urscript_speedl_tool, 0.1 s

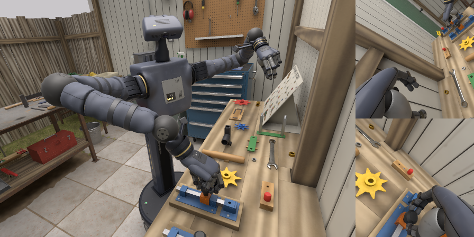R 51 423 409, -1 100 1, 95 1 -32, 23, tips 14 27 124, 24 65 125, 6 64 125, -10 43 56, -22 42 51. L 390 206 809, 28 92 -26, 15 23 96, 47, tips 15 -16 124, 24 -78 126, 7 -78 125, -10 -40 66, -21 -39 59. Base. Camera 508, -3 42 90, 100 8 0

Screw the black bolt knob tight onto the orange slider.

speedl(in_tool([0.000, 0.000, 0.000, -0.01, -0.03, 1.27]), a=5) # right
rq_move(234) # right
set_thumb([0.000, 0.000, 0.000]) # right
set_index([0.000, 0.000, 0.000]) # right
set_middle([0.000, 0.000, 0.000]) # right
set_ring([0.000, 0.000, 0.000]) # right
set_little([0.000, 0.000, 0.000]) # right
speedl(in_tool([0.000, 0.000, 0.000, 0.00, 0.00, 0.00]), a=5) # left
rq_move(128) # left
set_thumb([0.000, 0.000, 0.000]) # left
set_index([0.000, 0.000, 0.000]) # left
set_middle([0.000, 0.000, 0.000]) # left
set_ring([0.000, 0.000, 0.000]) # left
set_little([0.000, 0.000, 0.000]) # left
set_base([0.000, 0.000, 0.00])
